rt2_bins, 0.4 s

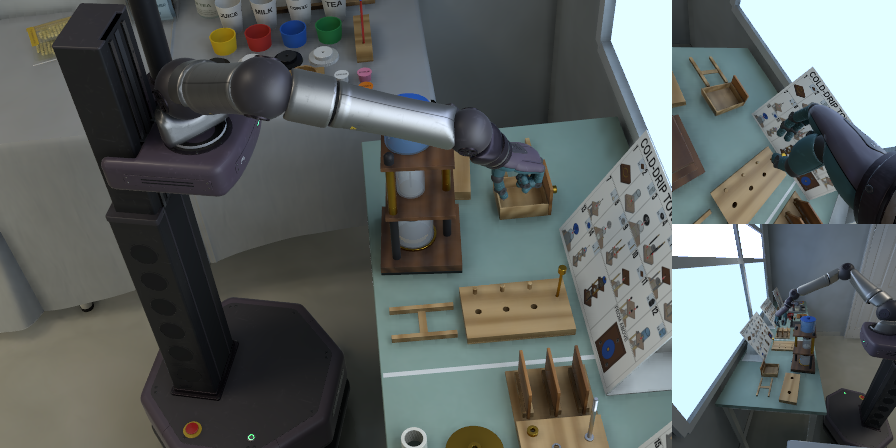R 680 -35 267, -1 0 -100, 76 65 -1, 27, tips 15 26 124, 23 68 125, 6 68 125, -10 40 66, -21 39 60. Base. Camera 726 -1293 1490, -21 66 -72, 97 20 -10

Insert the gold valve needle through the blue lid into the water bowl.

0 175 108 73 127 128 106 181 128 128 128 128 128 128 128 128 128 128 128 128 128 128 128 128 128 128
